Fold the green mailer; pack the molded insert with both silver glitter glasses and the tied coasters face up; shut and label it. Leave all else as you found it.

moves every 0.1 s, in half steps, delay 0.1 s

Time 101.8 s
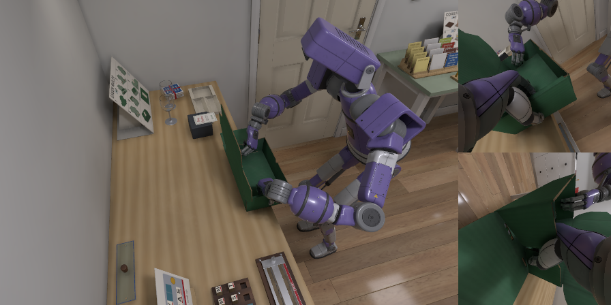C546 R504745490430571494525517405000t516541624i521554625m504551625r488547619e574723569 L531741419499600502525502403039t516477625i521424625m504422625r487427622e603706374

R496506499 L502508494t500495500
R498508499500500500500 L502502494504500501500t500495500
L500500494508500502500t500496500
R498510499 L500500494508500502500t500496500
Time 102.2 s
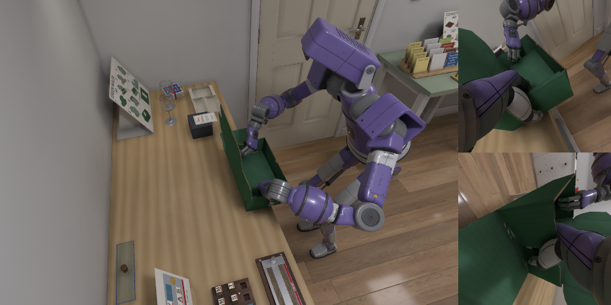C546 R504745489430571494525517405000t516541624i521554625m504551625r488547619e575723569 L531743418500600500525500403033t515471625i521424625m504422625r487425622e603706374

L500500494510500503500t500496500i500501500
Rt499531485i498479490m501493497r501498499 L500498494510500503500t500496500i500501500r500501500
R498508501 L500498494512500503500t500500499m500501500
L502498494512500503500t501489496i500509499m500504499r500503499
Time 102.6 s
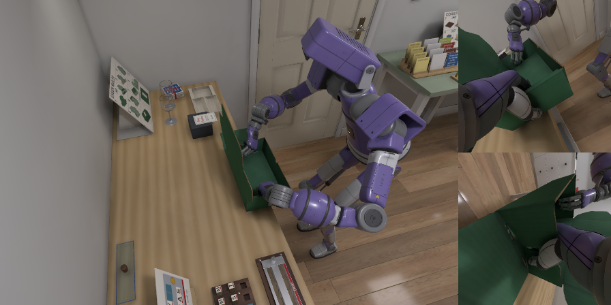C546 R504745489430571494525517405000t516541624i521554625m504551625r488547619e575723569 L531743418498600507525507403030t515467625i521423626m504422625r487424622e605706374

L502500494512498503500t503476490i500516497m500508498r500505499
L500500494508498502500t504467484i499522495m500511497r501506499
L501500496504500501500t504472486r501505499
Lt503472486i499520494m500509498r500506499
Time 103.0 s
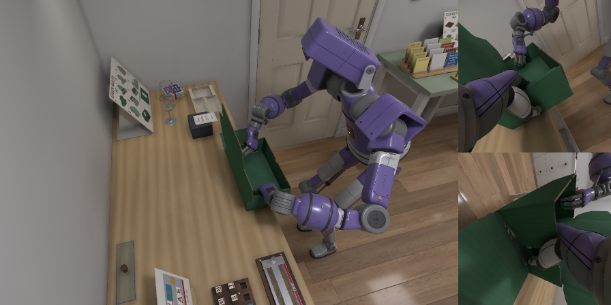C546 R504745489430571494525517405000t516541625i522554625m505551625r488547619e575723569 L532743417496599514526515404019t516460622i521427625m504426624r487426621e608707373

hold
Lr500505499
Lt504473486i500518495m500507498r501505499
hold
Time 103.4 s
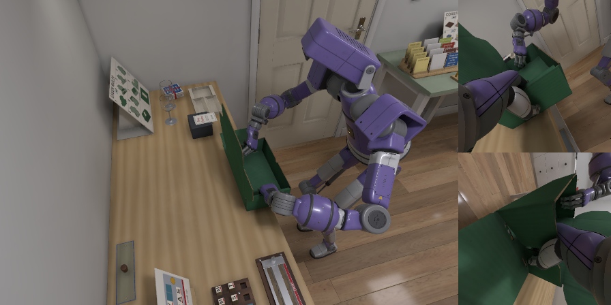C546 R504745490430571494525517405000t516541625i522554625m505551625r488547619e575723569 L532743416496599514525515404012t515458622i520431624m504430624r487430621e608707373

hold
hold
Lt503474486m500504499r500503500
Lm500504499
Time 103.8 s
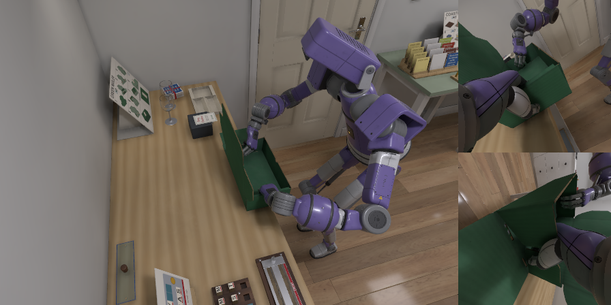C546 R504745490430571494525517405000t516541625i522554625m505551625r488547619e575723569 L532743416496599514525515404008t516456622i521434624m504432623r488432620e608707373

Lt503474486r500503500
Lt503475487i499515496m500504500r500504499
hold
Lm500505499
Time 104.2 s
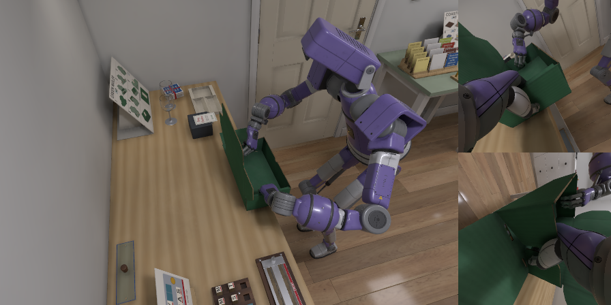C546 R504745490430571494525517405000t516541625i522554625m505551625r488547619e575723569 L532743416496599514525515404005t516454622i521435624m504434623r488433621e608707373

Lt503475487i500515495m500505498r500504499
hold
hold
L499504498512500503500t503477488i499514495
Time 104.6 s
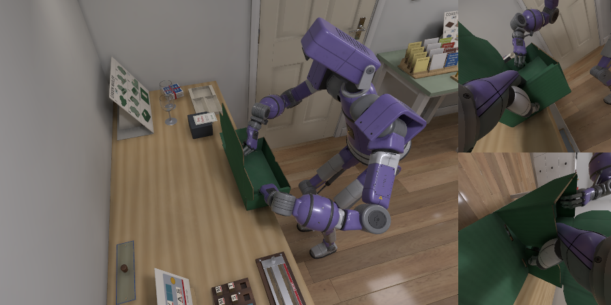C546 R504745490430571494525517405000t516541625i522554625m505551625r488547619e575723569 L532743416496599514525515404004t516454622i521435624m504434624r488434621e608707373

L500510494521500506500t502484492i499510497m501503499r500503499
L499520496517500505500t501488495i499508498m501501500r500502500
L499524498t500491497i500506499
L501534498t500493497i500505499m499500500
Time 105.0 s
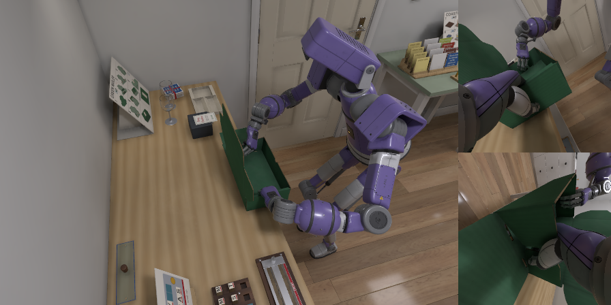C546 R504745490430571494525517405000t516541625i522554625m505551625r488547619e575723569 L532744416493597524524525406005t516454622i521435624m505434624r487434621e610709374

Rt500531484r500499499 L501542498t501492497i500504499r500501500
L501548496t501493497m500499500
L501552496t500493498i500504500
L503554497t500493498
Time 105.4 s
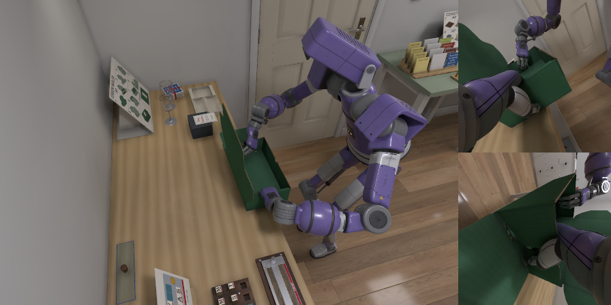C546 R504745490430571494525517405000t516541624i522554625m505551625r488547619e575723569 L531745416492597524524525406007t516456622i521433624m504434624r487434621e610710375

Rr500499500 L503554495t500493498i500504500
hold
hold
Lt501492497
hold
